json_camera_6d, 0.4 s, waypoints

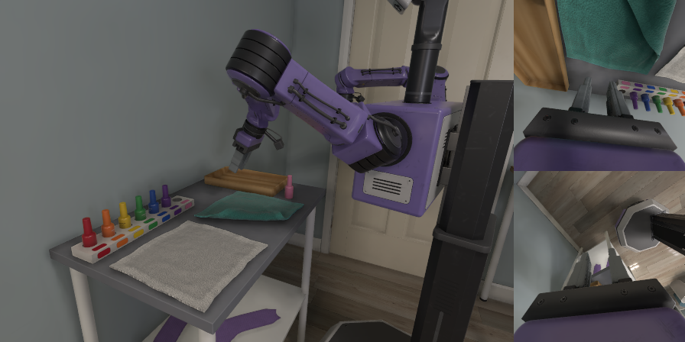R 346 -158 1202, -2 95 30, 63 25 -74, 34. L -63 -15 929, -40 80 44, -43 25 -87, 30. Base. Camera 390, 2 -96 -29
{"right": {"position": [0.346, -0.158, 1.202], "rotation": [0.776, -0.176, 0.606, 0.630, 0.246, -0.736], "gripper": 0.034}, "left": {"position": [-0.063, -0.015, 0.929], "rotation": [0.806, 0.538, -0.247, -0.433, 0.252, -0.865], "gripper": 0.030}, "base": [0.000, 0.000, 0.000]}

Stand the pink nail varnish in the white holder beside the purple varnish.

{"right": {"position": [0.346, -0.159, 1.202], "rotation": [0.776, -0.175, 0.606, 0.630, 0.247, -0.736], "gripper": 0.034}, "left": {"position": [0.098, -0.025, 0.985], "rotation": [0.808, 0.534, -0.249, -0.436, 0.257, -0.863], "gripper": 0.030}, "base": [0.000, 0.000, 0.000]}
